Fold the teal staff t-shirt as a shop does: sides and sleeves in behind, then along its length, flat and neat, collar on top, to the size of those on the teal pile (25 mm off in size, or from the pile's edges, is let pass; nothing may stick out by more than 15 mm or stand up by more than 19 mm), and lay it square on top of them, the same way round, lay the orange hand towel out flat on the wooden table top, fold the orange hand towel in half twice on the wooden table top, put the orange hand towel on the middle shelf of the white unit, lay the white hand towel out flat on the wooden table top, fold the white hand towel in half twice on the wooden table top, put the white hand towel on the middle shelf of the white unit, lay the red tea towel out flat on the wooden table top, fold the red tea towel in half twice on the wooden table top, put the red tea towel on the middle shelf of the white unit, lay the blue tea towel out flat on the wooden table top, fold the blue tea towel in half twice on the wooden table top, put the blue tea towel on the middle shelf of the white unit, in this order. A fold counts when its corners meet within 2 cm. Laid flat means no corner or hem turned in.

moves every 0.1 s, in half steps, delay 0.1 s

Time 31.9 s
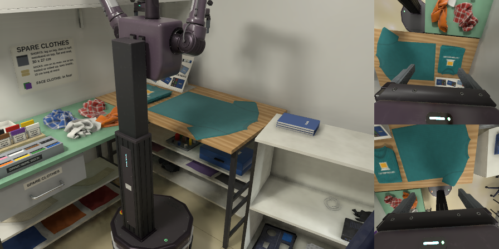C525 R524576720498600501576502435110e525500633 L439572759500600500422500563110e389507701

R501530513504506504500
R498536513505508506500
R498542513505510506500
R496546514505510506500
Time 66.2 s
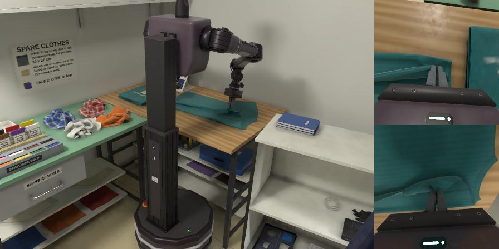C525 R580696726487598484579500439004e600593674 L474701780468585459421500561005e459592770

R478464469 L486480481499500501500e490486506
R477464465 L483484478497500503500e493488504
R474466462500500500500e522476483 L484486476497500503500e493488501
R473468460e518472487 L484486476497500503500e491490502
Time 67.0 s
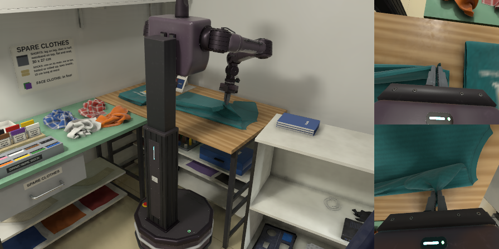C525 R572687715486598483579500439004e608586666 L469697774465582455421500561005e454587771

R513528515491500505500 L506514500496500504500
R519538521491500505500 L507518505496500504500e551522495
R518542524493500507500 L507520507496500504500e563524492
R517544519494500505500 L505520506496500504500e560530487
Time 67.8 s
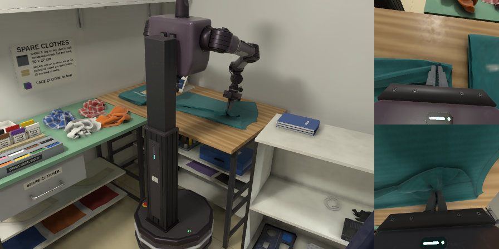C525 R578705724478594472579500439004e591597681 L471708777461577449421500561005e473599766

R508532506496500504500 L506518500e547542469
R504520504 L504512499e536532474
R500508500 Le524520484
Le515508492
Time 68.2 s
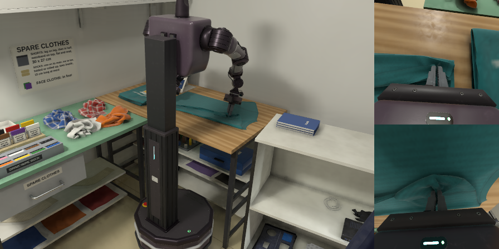C525 R579709725477593470579500439004e580601686 L472710778461577449421500561005e480605761

Le510504496
Le509502498
Le509502498
L498496494500500500500e509506498
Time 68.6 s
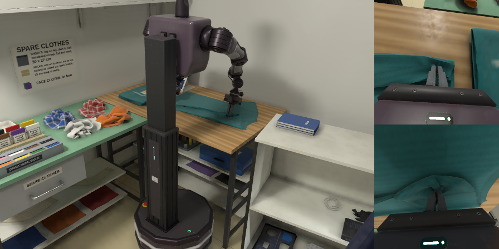C525 R579709725477593471579500439004e579601686 L472710778461577449421500561005e480605761

Le509508498
hold
hold
hold
R498498491
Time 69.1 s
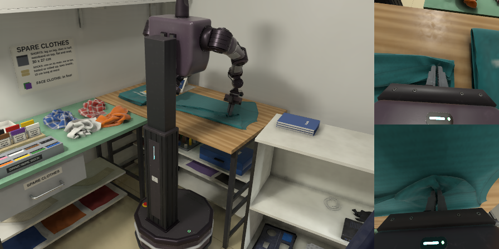C525 R579709725477593471579500439004e580601686 L472710778461577449421500561005e480605761

R496498490
R498496491
hold
hold
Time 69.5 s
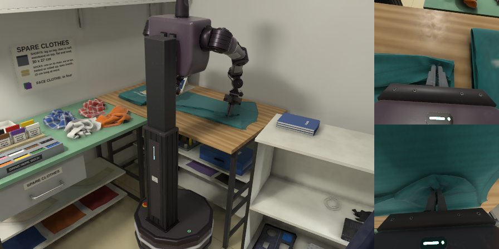C525 R579709725477593471579500439004e581601686 L472710778461577449421500561005e480605761

hold
hold
R498486491501498499500 L495490491
R496472490504496499500 L495482491503500497500
R495458488506494498500 L495474491507500496500
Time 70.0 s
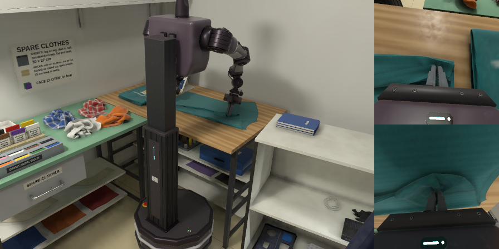C525 R579707725478593472580501440004e586599683 L472709778462578450421500561005e476602764

R492448485509492498500 L496468490509500495500
R490444485509492498500 L498466491507500493500
R490446485509492498500e543458476 L496468493507500493500
R488448484509490498500e535454482 L496472493507500493500
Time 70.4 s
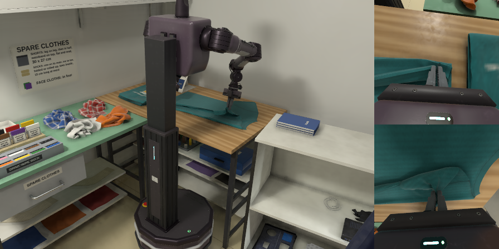C525 R577695722482596477584502445004e599591676 L471702777465582455421500561005e461591770

R490450482509490498500e531458481 L496474493507500493500
R488452481509492498500 L496476493507498493500
R486452478507494496500 L498478491506498495500
R483450475507494496500 L498478491507500496500
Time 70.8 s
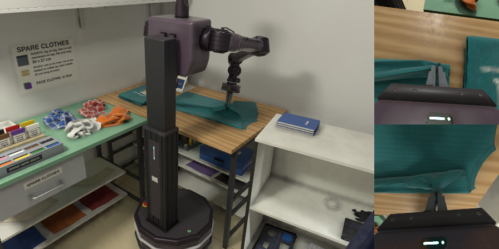C525 R573683718487598483587503451004e607583670 L470697776470586460420500561005e451585771

R480448472506494498500e518456484 L496478493507500496500
R479448468506494498500e515452490 L496480493506500495500
R479450468504494496500 L495482491504500496500
R477454465507494496500 L495482491504500496500
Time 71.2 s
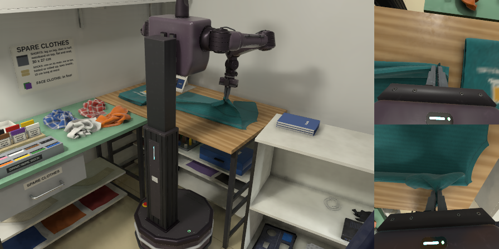C525 R569673712490598486589503455004e611574665 L470694775472589464421500561005e443581770

R477458465507494496500 L495482491506500495500
R475464463506494498500e509470486 L494486490507500496500
R475472463506494498500e505464490 L494488490507500496500
R474482462504494496500e503476495 L494492490507500493500
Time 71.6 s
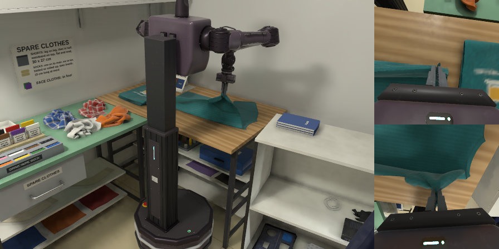C525 R563665704493599492592503460004e613568660 L468691773476592469421500561005e436579769

R475490460504496496500e503494492 L491496487507500493500
R473502460e503502495 L484504479512500492500e464492487
R473514457500498500500 L482512473513500491500
R477518465 L483512475510500491500
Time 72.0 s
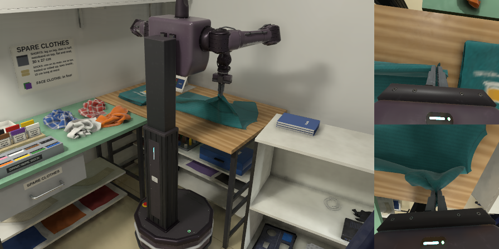C525 R558666697495600493592502461004e614568659 L465692770481595476421500561005e427577765

R482518473 L484512479507500493500
R491510487 L492506488504500496500
hold
hold
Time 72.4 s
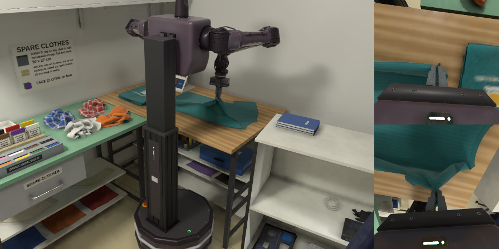C525 R556669694495600493592502462004e614570660 L463694767484597479421500561005e423577763

hold
hold
hold
hold
R503500500 L501498501
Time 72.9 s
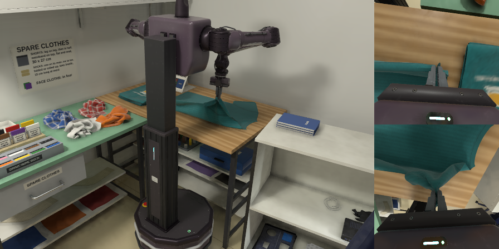C525 R556669694495600493592502462004e614570660 L463694767484596479421500561005e423577763

hold
hold
hold
hold
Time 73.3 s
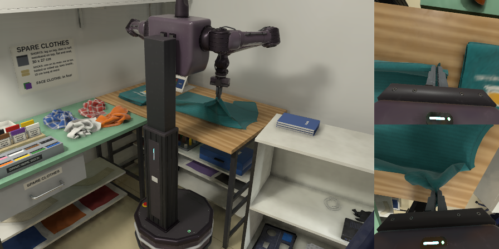C525 R556669694495600493592502462004e614570660 L464694768484596479421500561005e423577763

hold
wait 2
R496506490 L498500494503500500500
R490514480 L496502493504500499500
R485524471 L494502490504500496500
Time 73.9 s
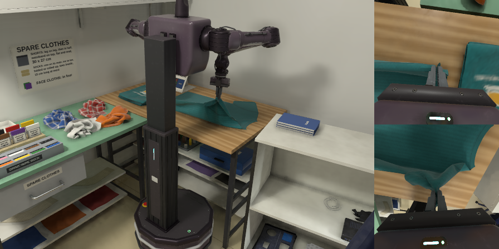C525 R555670693495600493592502462004e614571660 L463694767484597480421500561005e422577763

R479530465 L494502487504500496500
R475534463 L492506488504500496500
R475538463 L494506490504500496500
R475542463 L494508490
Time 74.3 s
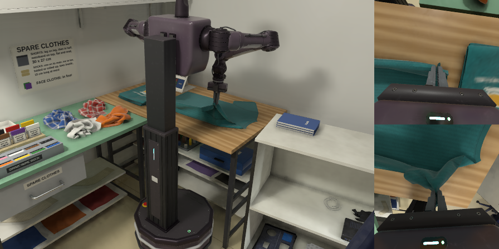C525 R551677686495600493592502462004e613578660 L462695765487598483421500561005e418577761

R473546460 L494508490503500497500
R474542464e493554493 L495508491503500497500
R479532470 L495506491
R492516485
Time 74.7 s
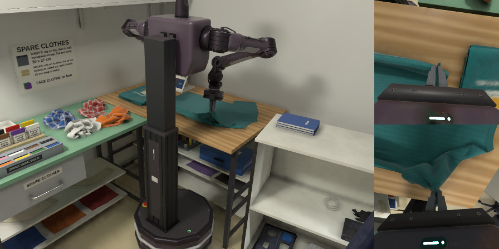C525 R545687678495600493592502462004e611588660 L460697764489598485421500561005e417577760

R505498503 L503496500
R518480524 L508490506
R529470536 L511486509499500501500
R533468540 L509488510497500503500
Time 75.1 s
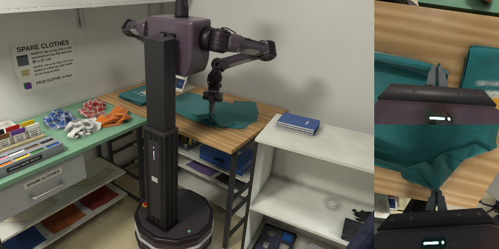C525 R548684682495600493592502462004e612585659 L462696765489598485421500561005e418577760

R533470540 L509492510497500503500
R532476539 L509494508497500503500
R529480539e504478502 L508496506496500504500
R530484540e502476506 L508498506
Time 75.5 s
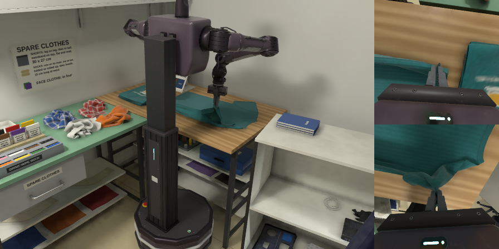C525 R554679691495600493592502462004e614579658 L463695767487597482421500561005e421577762

R529486539 L507498507498500504500
R525490531 L504498504497500503500
R519494521 L504498502499500501500
R508496509
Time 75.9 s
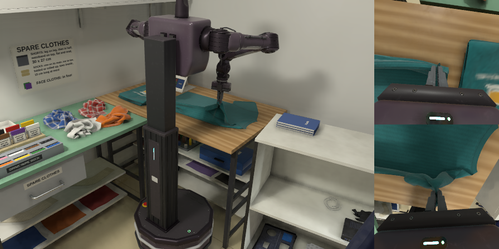C525 R560677699495600493592502462004e614577659 L465695769485597480421500561005e424578764

L500498497
R500498497
hold
hold
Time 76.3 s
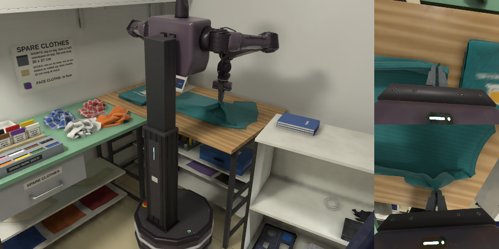C525 R560676700495600493592502462004e613577660 L465695769484597480421500561005e424578764

hold
R501500499 L501498499
L501500499
R500500497
hold
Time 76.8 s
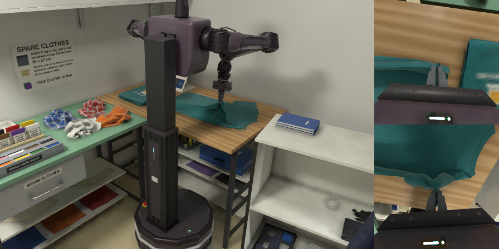C525 R561676700495600493592502462004e613577660 L465695769484597480421500561005e424578764

hold
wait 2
R499484490 L500494497
R498466483 L499492496
R493452474 L496492493
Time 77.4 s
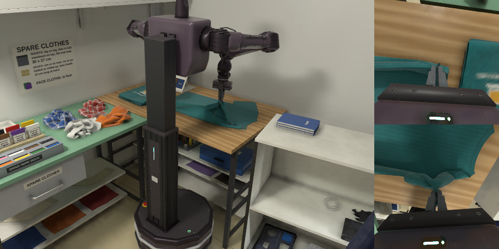C525 R560673699495600493592502462004e614575658 L465695769484597480421500561005e424578764

R488448465 L494492490501500499500
R482462462 L494494490
R480482459e505492490 L494498490501500499500
R473498454e503498497 L491502487503500497500
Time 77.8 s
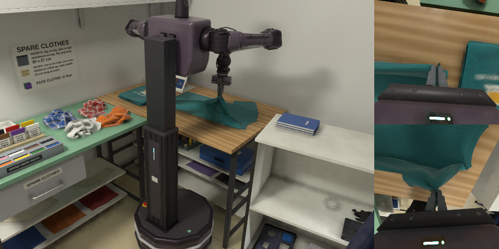C525 R557665691495600493592502462004e616572655 L463694768485597481421500561005e422577763

R469510450 L491506484e490498495
R465516445500500500500 L488508484504500499500
R464520447e499552493 L488510484
R465526448499500501500e499590477 L486512481503498497500
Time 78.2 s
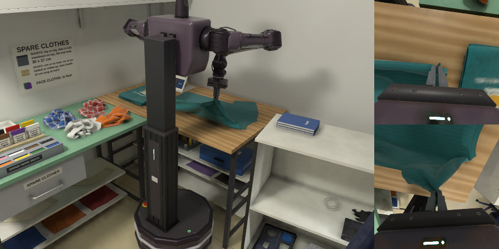C525 R548669679495600493592502462004e616577655 L461696764487598483421500561005e419577761

R467528454497500503500e492600470 L490510482
R470534457496500504500e487574479 L491510484503500497500
R470542460494500505500e489546491 L491512487
R471546464494500505500 L488512487501500499500
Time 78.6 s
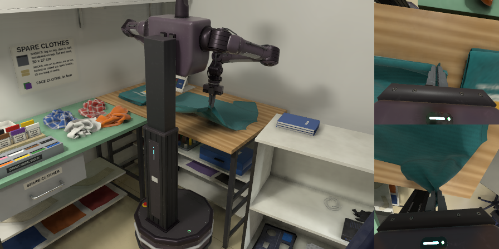C525 R541678670491599489592504462004e613594650 L458699761489598485421500561005e416577759

R474546467493500504500 L489510488503500497500
R478548469 L491510487504500499500
R479550470499500501500 L494510487504500499500
R479552476 L495508488503500497500
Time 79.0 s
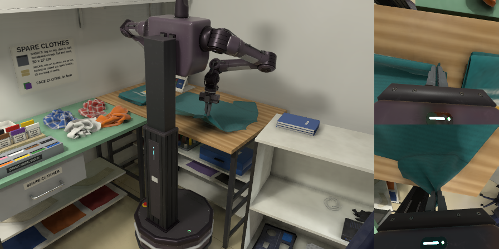C525 R536689664490598486592504461004e611602649 L457702759490599487421500561005e415578758

R481552482 L495508491503500497500
R487544485 L493506493503500497500
R491532490 L496504496
R495516494 L499502496
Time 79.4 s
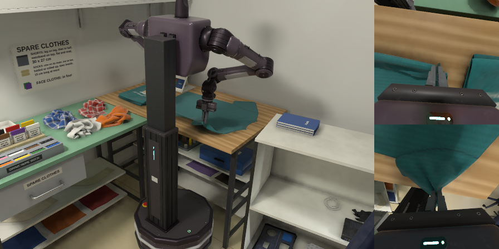C525 R534697662490598486592504461004e608608648 L456703758492599489421500561005e413578757

L500500497
R501500499
hold
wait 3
R505492506 L503494500
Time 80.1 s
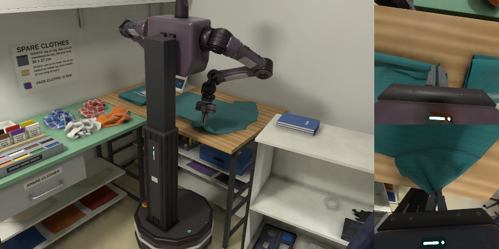C525 R533698662490598486592504461004e608608648 L456703758492599489421500561005e413578757

R513486518 L504492502499500501500
R522478528501500499500e511476509 L507488505497500503500
R528474534e512470511 L508484509497500503500e507504505
R530472540501500499500e512470511 L509484510497500503500
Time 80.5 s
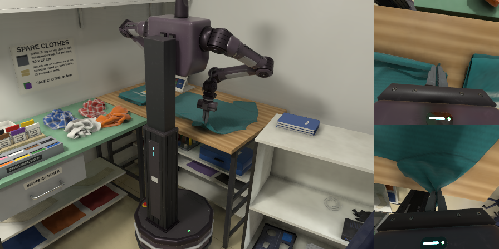C525 R537694667490599487592504461004e610603649 L457702759491599487421500561005e414578758

R532474539503500497500e511472509 L508486506497500503500
R530472540 L511486509497500503500
R532474539501500499500 L511486509496500504500
R532474539501500499500e510460518 L511486509496500504500
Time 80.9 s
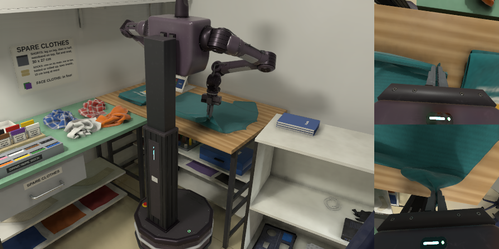C525 R544688676491599488592504461004e612598651 L459699762488598484421500561005e416578759

R532474542503500497500e510454523 L511486509496500504500
R532472542503502497500e508462515 L508486509496500504500
R532472542503504497500e506462513 L509486510496500504500
R533472540503504497500e506454516 L511486509496500504500
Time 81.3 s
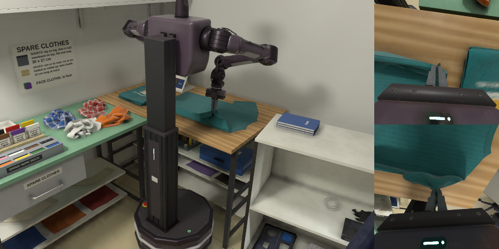C525 R552682687493599490592503460004e614588655 L461696765485597480421500561005e420578761

R534474542503504497500e505462512 L511488509494500505500
R532478542503504497500e502474509 L509490510494500505500
R530484540 L512492511496500504500
R530494537500504500500 L511498512494500505500
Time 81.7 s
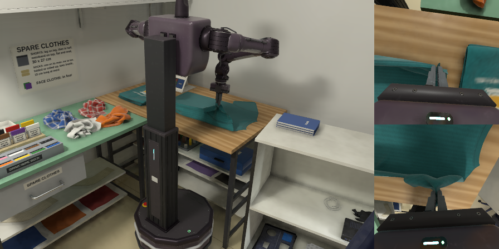C525 R558677696494600492590502457004e614582657 L463694767482596476421500561005e424579764

R529506536500506500500 L511502512493500507500
R528520534497506503500 L512508511493500507500
R526530533494508502500 L513514512493500507500
R526538533494508502500 L513520512491500508500
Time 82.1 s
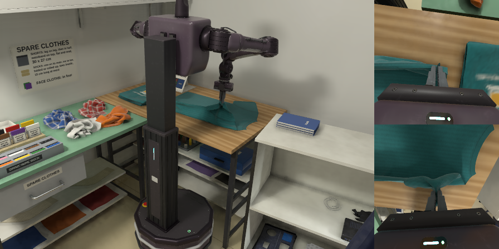C525 R564680704492599490588502453004e613583659 L466695770478593471420500561005e433581767

R524544533494508502500 L513522512491500508500
R525544531497508503500 L512520513491500508500
R525540531497508503500 L511518512493500507500
R527538530494506502500e474514537 L509516510493500507500
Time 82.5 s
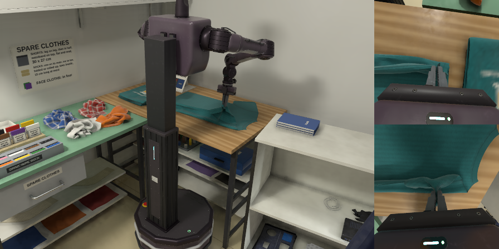C525 R571691713489598486585502447004e609588664 L469701774472589464420500561005e445586770

R525536531494506502500 L509516510493500507500
R526534533496506501500 L509516510494500505500
R527534530496506501500 L512514511494500505500
R527534530497506503500 L511514509494500505500
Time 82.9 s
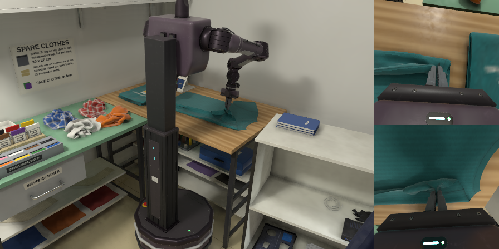C525 R576699721487597482583501444004e602592672 L471705777468585459420500560005e456592770

R527536530497506503500 L511516509494502505500
R526536533497506500500 L512516511496502504500
R525536531497504500500 L512516511497500503500
R521528524 L508512509497500503500
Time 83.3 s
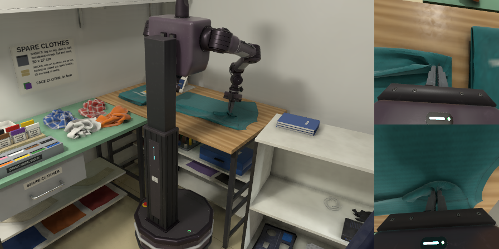C525 R582707728484597480580500440004e591598681 L474709781466583455421500561005e469599766

R515518516500502500500 L505508503
R508506506 L504502499
R503500497501502499500
hold
